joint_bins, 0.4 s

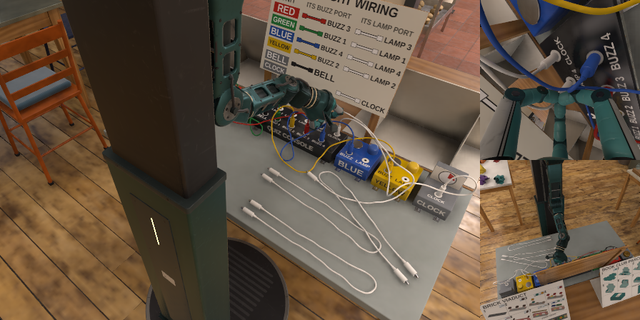R joints 5 -11 88 -64 -35 -69, 461 -85 84, 60 -1 -80, -37 88 -29, 0, tips 0 -10 138, 5 3 135, -9 5 138. Torso joints 809. Base. Camera -417 -411 781, 57 43 -70, 60 -80 1

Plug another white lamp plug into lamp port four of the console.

128 129 124 124 129 133 24 128 128 128 128 128 128 128 128 128 128 128 128 128
